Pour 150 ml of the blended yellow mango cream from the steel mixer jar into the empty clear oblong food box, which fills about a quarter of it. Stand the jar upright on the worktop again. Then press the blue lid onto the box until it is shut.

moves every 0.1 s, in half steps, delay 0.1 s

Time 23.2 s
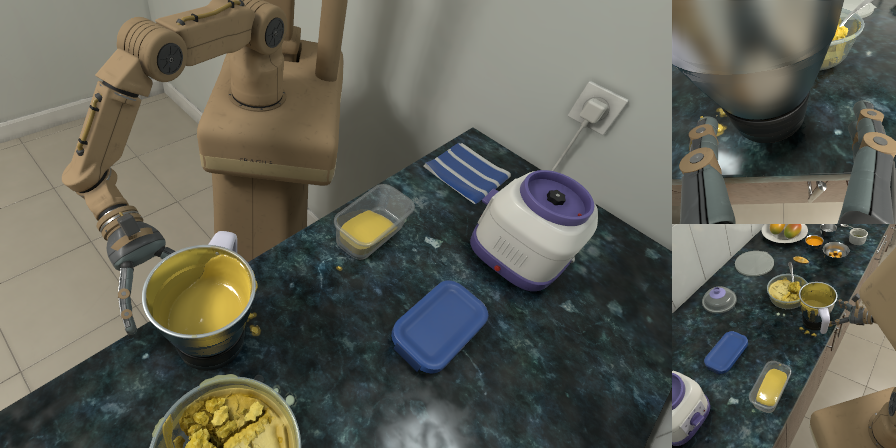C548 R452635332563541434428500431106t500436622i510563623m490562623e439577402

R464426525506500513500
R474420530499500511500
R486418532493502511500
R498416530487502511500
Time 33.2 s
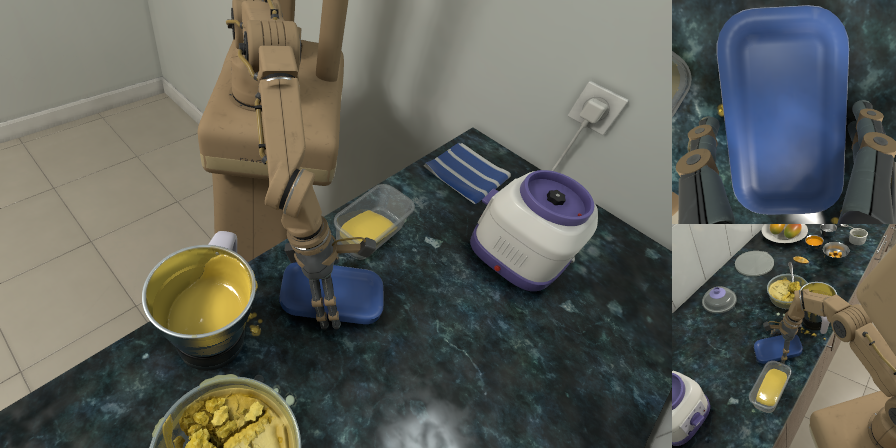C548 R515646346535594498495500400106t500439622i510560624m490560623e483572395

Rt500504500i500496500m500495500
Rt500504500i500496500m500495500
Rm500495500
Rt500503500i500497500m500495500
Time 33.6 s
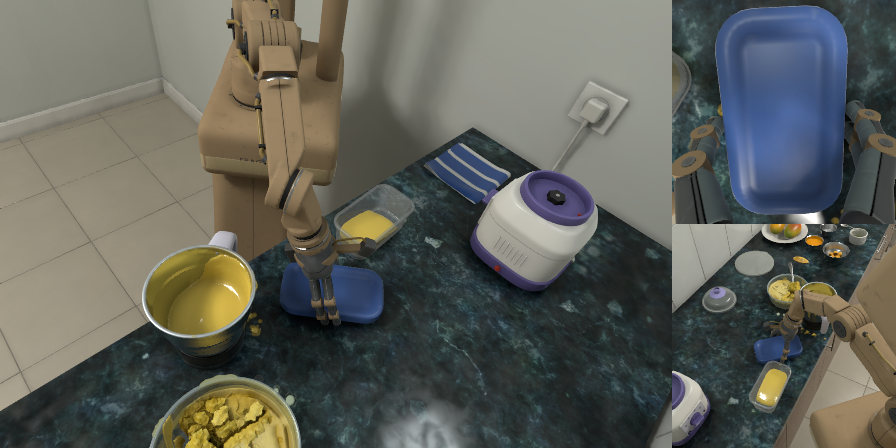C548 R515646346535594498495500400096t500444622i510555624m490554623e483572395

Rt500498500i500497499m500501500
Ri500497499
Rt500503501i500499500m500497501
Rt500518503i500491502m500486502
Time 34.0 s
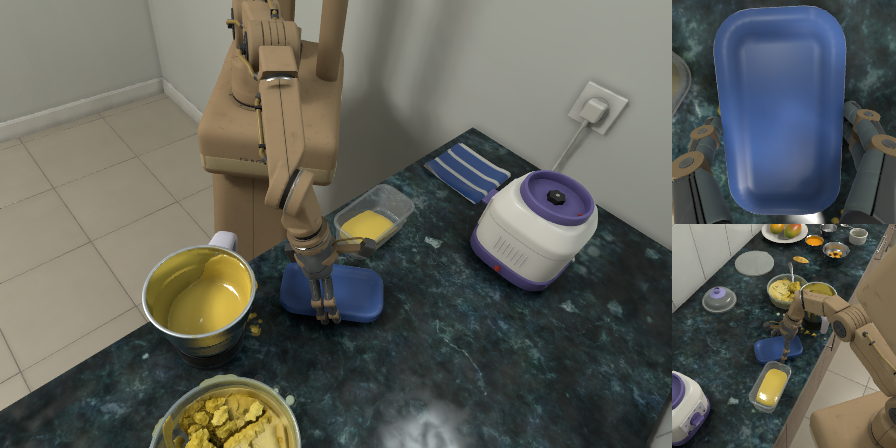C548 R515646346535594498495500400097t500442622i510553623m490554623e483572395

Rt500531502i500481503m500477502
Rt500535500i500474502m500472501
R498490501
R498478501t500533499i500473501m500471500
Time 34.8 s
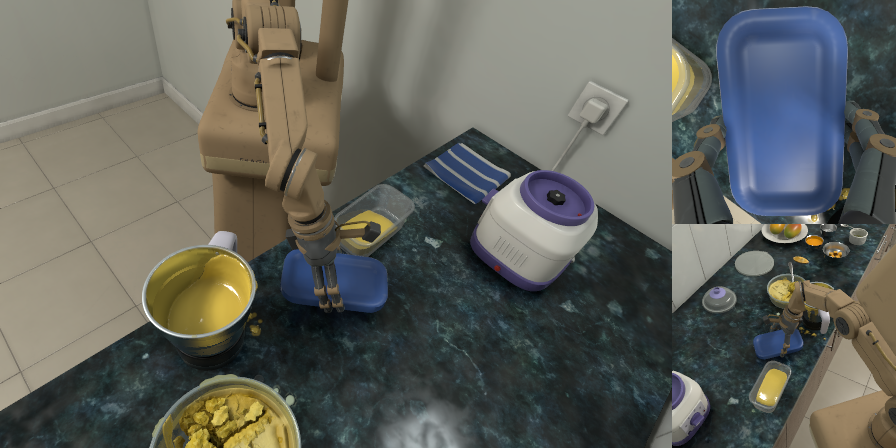C548 R515635347535594499500499400091t500447623i510553624m490552623e483567397

R505448515502472499500
R509458520502468499500
R513466527500466500500
R517468537500464500500
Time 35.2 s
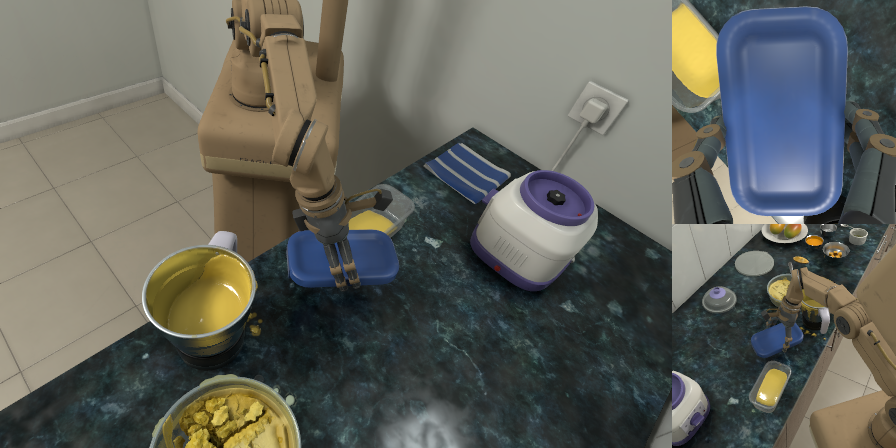C548 R517625351534594507523499403091t500447623i510553624m490552623e484565398

R520474546502464499500
R524480553502466499500
R527490563500466500500
R531498568500466500500
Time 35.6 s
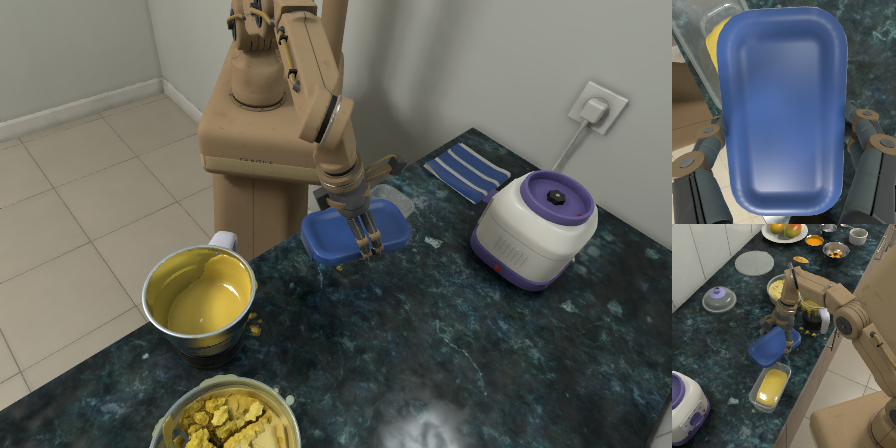C548 R523621363530594516548500412091t500447623i510553624m490552623e487558403

R532506569502466499500
R532516569502466499500
R527524563502470499500
R524530551502474499500
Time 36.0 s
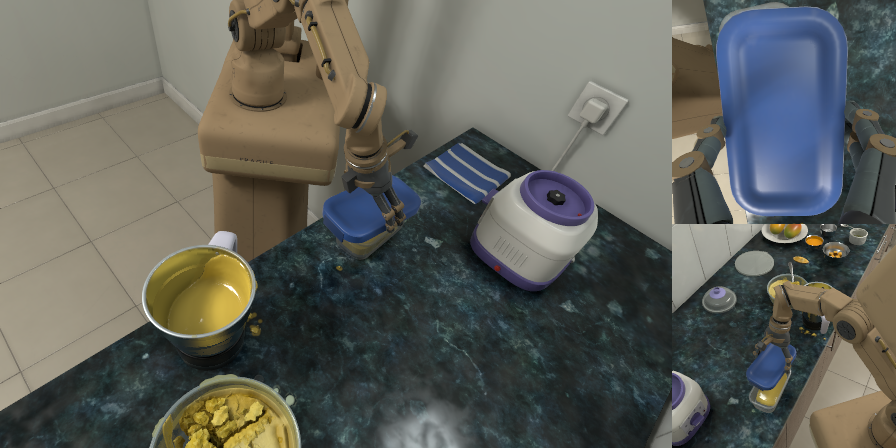C548 R530624377525594523568500426091t500447623i510553624m490552623e492553409

R517528537502482499500
R510520522502490499500
R503510509
R499504503499498498500
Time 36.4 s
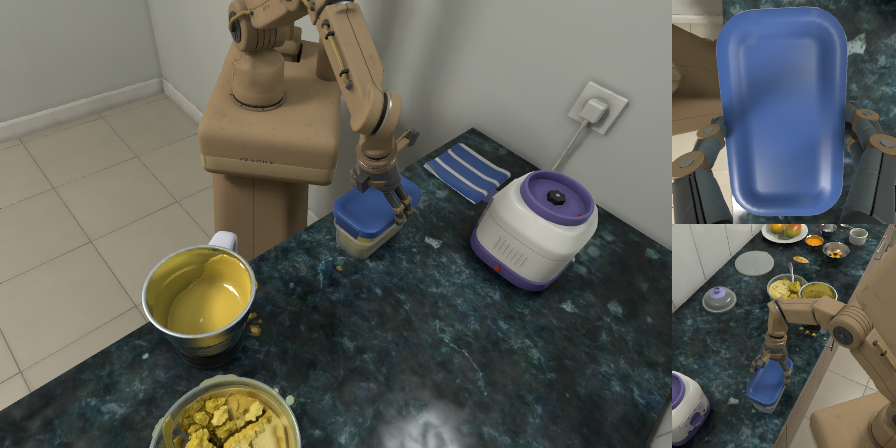C548 R533629383523594526574500433091t500447623i510553624m490552623e494553410

hold
R497498499
hold
R497502499
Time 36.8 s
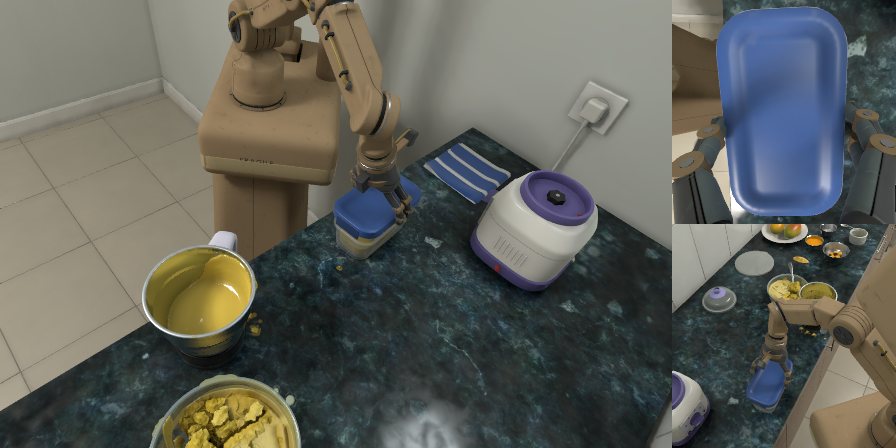C548 R533629383524594526575500434091t500447623i510553624m490552623e494553410

R497506499
R499508498500498500500
R499510498
R497512499
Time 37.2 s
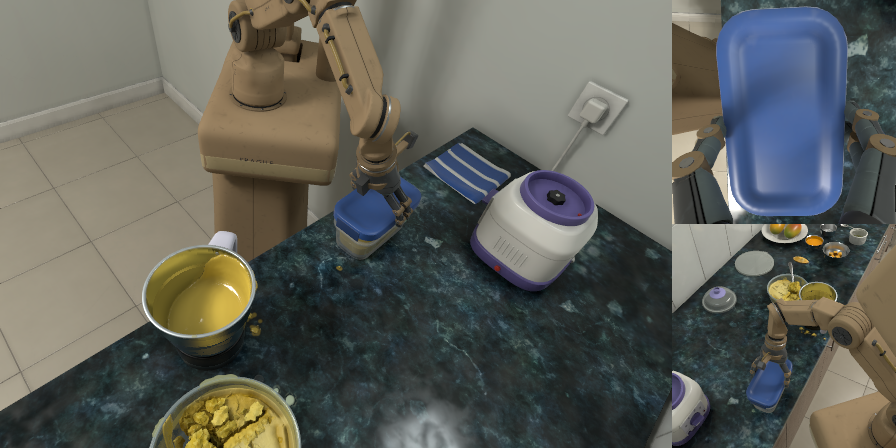C548 R533631383523594526575500434091t500447623i510553624m490552623e495554409

R496510501
R498510501
R499510498
R497510499
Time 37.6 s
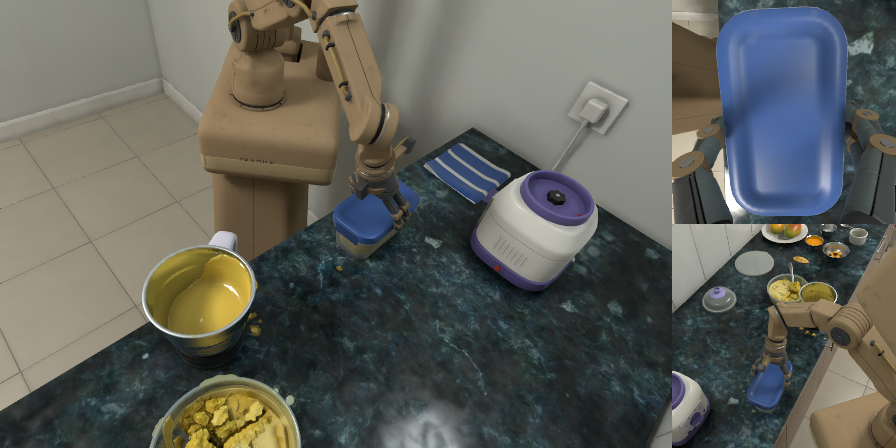C548 R533633383523594526575500434091t500447623i510553624m490552623e495555408

R498510501
R498512501
R497514499
R497516499
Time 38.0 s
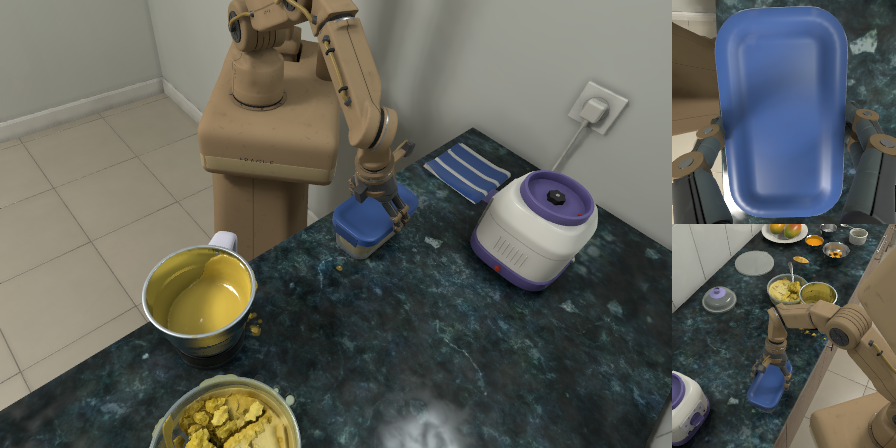C548 R533636383523594526575500434091t500447623i510552624m490552623e495556408

R497512499
R498512501
R498516501
R499518498
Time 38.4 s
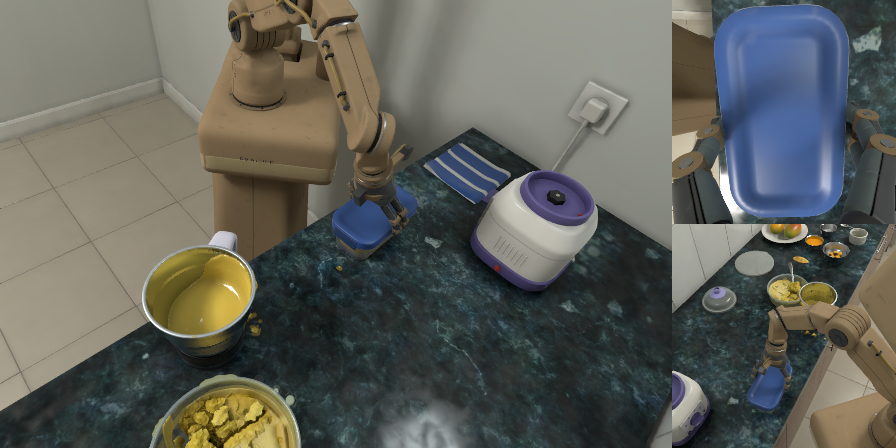C548 R533637383524594526575499434091t500447623i510553623m490552623e496557407

R499520498
R499520498
hold
hold
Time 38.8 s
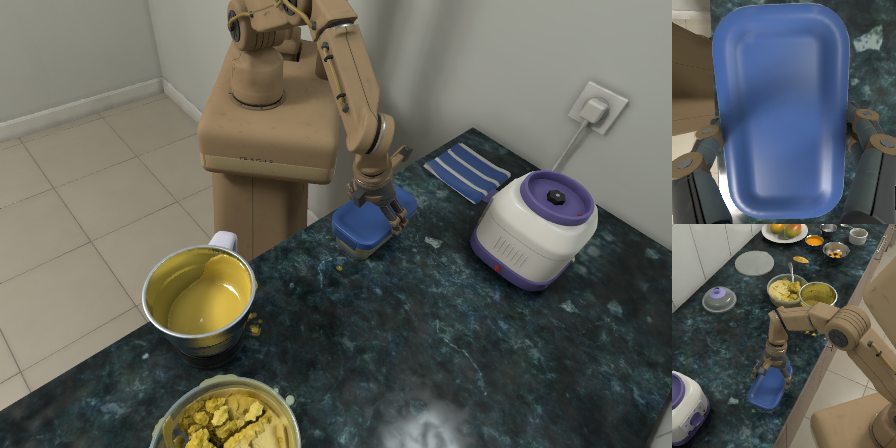C548 R533637383524594526575499434091t500446622i510552623m490552623e496557407

R499510498t500521502i500484502m500483502
R499502498t500504501i500497501m500497501
R500500500t500499500i500501500m500501500
R498500501t500499500i500502500m500502500
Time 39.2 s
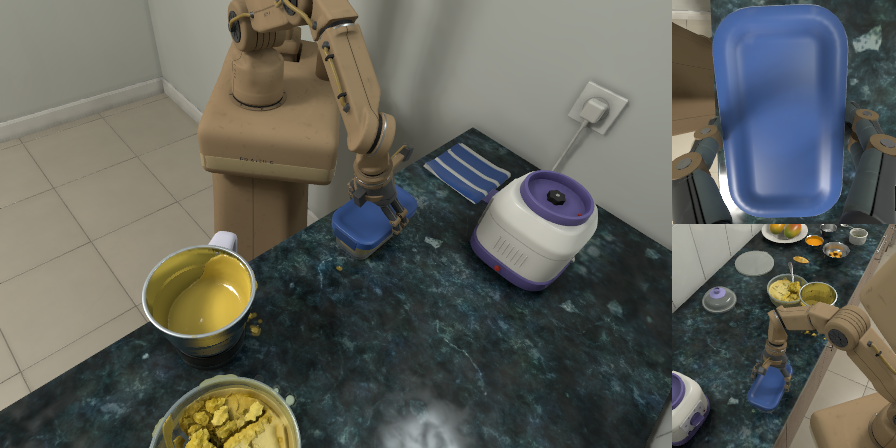C548 R533637383523594526575500434095t500444622i510553623m490553623e496557408

R497498499t500499500i500502500m500502500
R497496499t500499500i500503500m500502500
R497492499t500494500i500507500m500507500
R496482499t500493500i500507500m500508500
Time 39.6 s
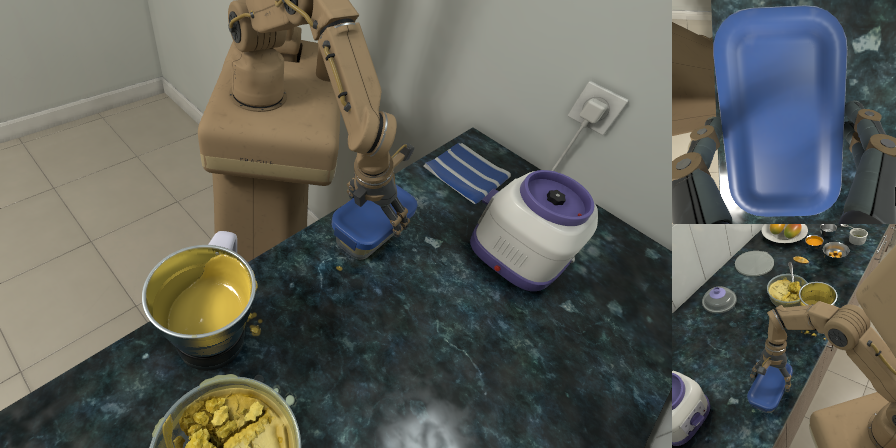C548 R533636383523594526575500434102t500441622i510558623m490557623e495556408

R495466497
R494450496
R493438492t500500501
R490432491
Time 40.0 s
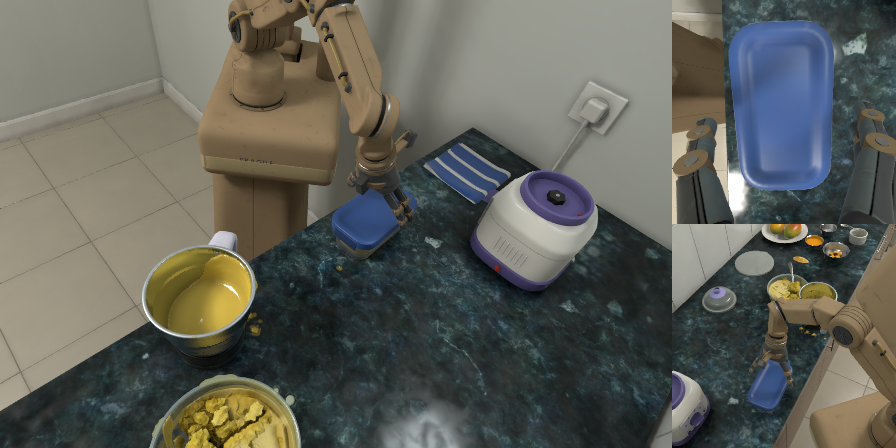C548 R532626382523594526575499434106t500435622i510563623m490563623e493553410

R489436491
R491444492
R494460494
R494476496
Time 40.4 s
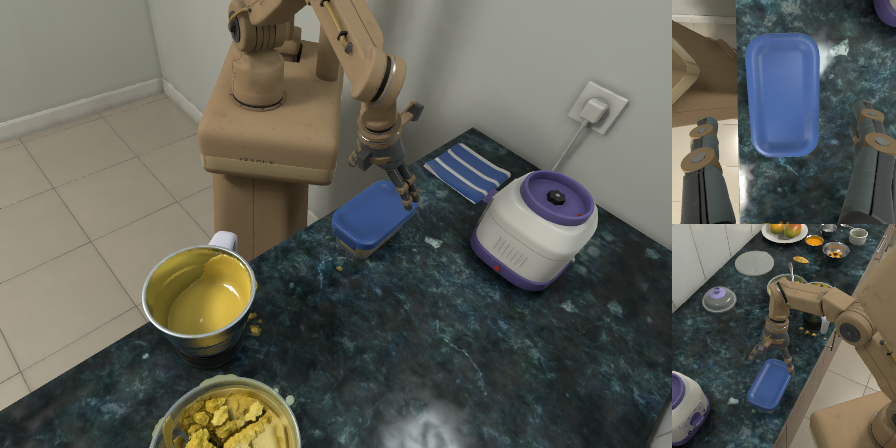C548 R531614380523594526575499434106t500436622i510562623m490563623e492550411

R495490497
hold
hold
hold
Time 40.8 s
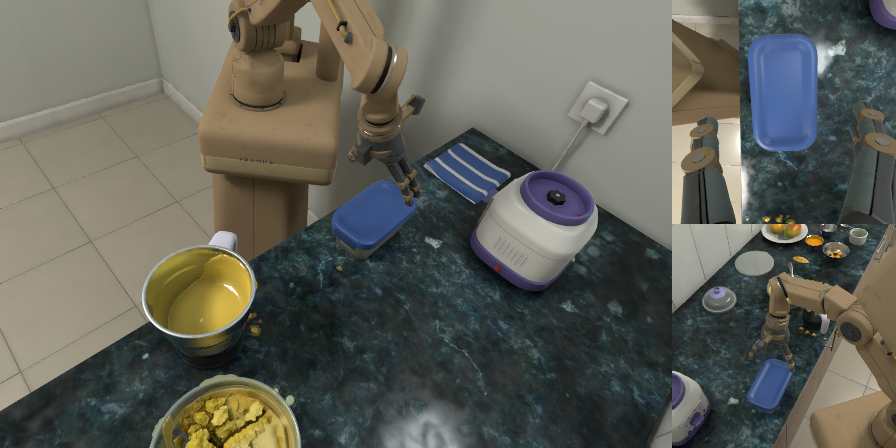C548 R531612380523594526575500434106t500436622i510562623m490563623e491550411

hold
hold
hold
hold
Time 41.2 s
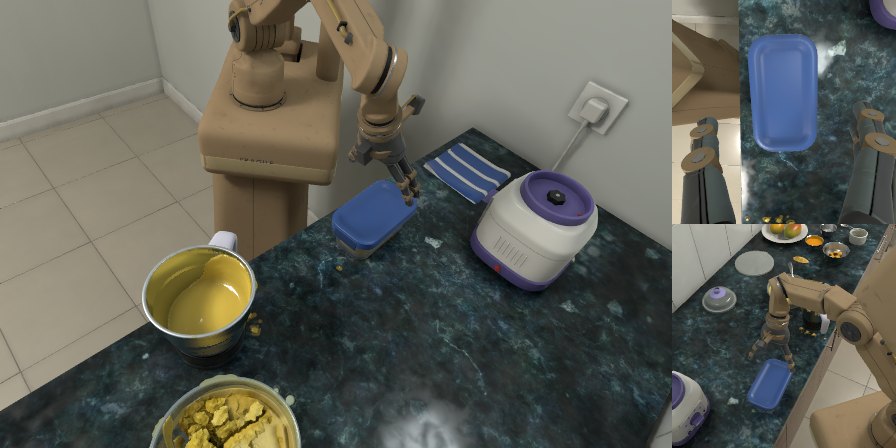C548 R531612380523594526575500434106t500436622i510562623m490563623e491550411

hold
hold
hold
hold
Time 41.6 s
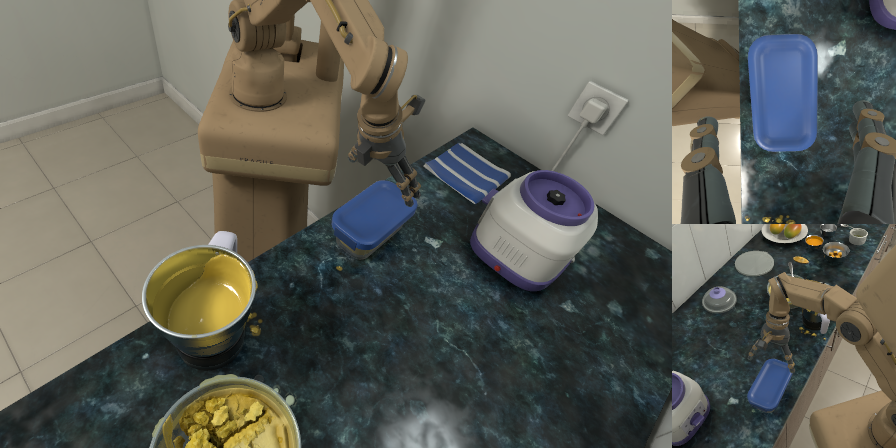C548 R531612380523594526575500434106t500436622i510562623m490563623e491550411

hold
hold
hold
hold
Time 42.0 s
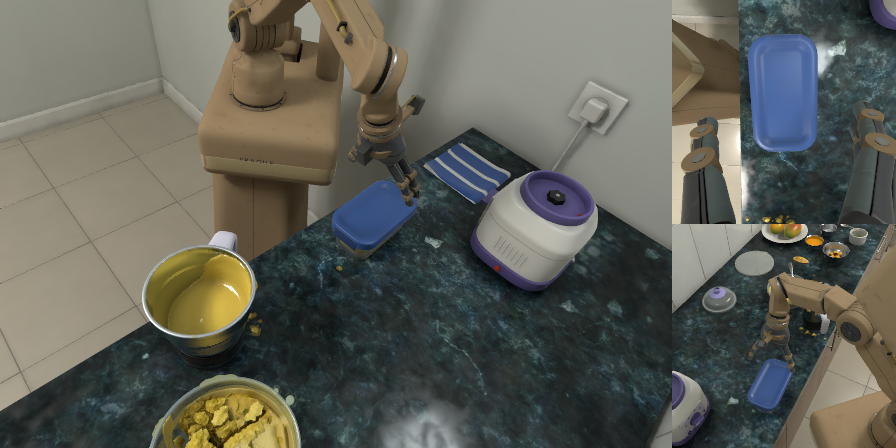C548 R531612380523594526575500434106t500436622i510562623m490563623e491550411

hold
hold
hold
hold
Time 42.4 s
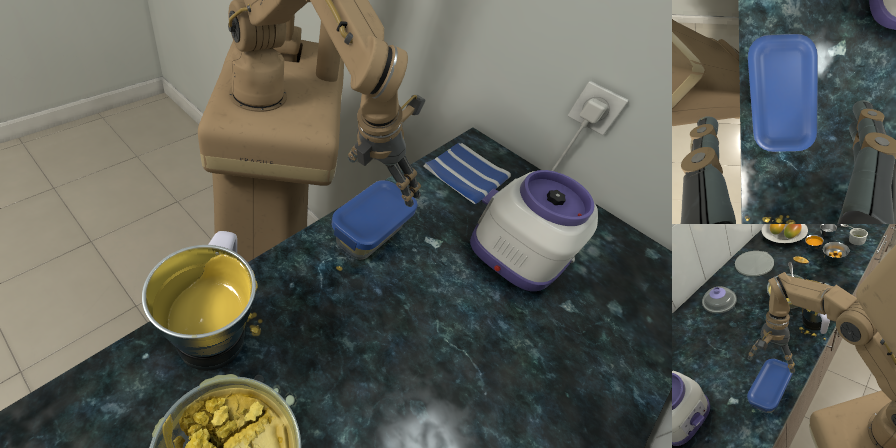C548 R531612380523594526575500434106t500436622i510562623m490563623e491550411

done
